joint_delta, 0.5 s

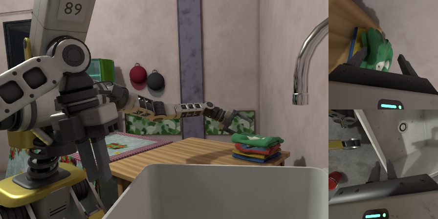R joints 76 46 -52 119 -90 110 -31, 390 -169 233, 12 12 -99, 98 17 14, 18. L joints 162 111 -140 43 109 -45 -164, 346 819 126, 82 30 -49, 54 -9 84, 88. Torso joints 306. Base. Camera 752 -482 400, -56 82 -12, 83 56 -5

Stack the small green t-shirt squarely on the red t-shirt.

L519514497480507494466484 B500500500
